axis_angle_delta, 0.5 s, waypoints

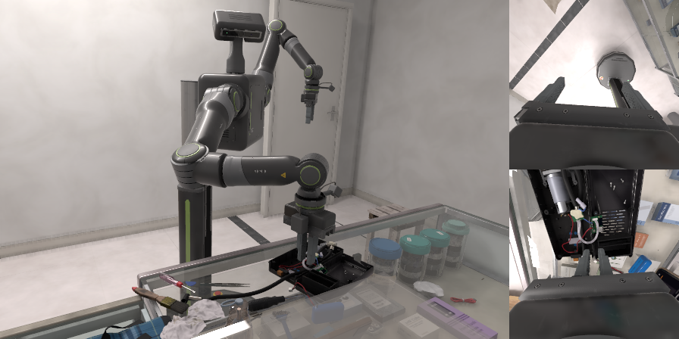R 425 -579 70, 1 3 -100, 87 -50 0, 15. L 311 319 279, 0 0 -100, 0 -100 0, 110. Camera 490 -1335 478, -24 93 -26, 96 26 4

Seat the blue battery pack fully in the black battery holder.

right position: -0.4 -0.6 -1.2; rotation: -0.85 0.49 0.20 1.6
left position: 0.0 0.0 0.0; rotation: 0.00 1.00 0.02 0.1
